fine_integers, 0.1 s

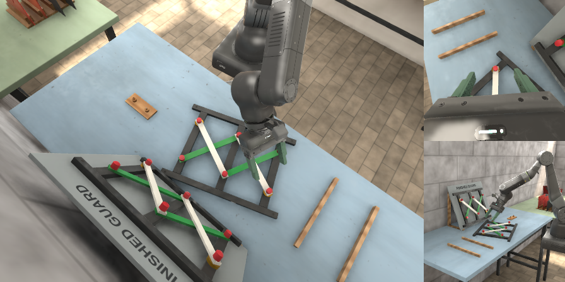R 541 272 982, 32 58 -75, 87 -49 0, 80. Camera 794 208 1564, -37 -17 -91, -52 85 5
54061,27166,98162,-22773,-13359,-8648,8006

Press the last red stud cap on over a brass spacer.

53959,26904,98336,-22776,-13377,-8638,8006
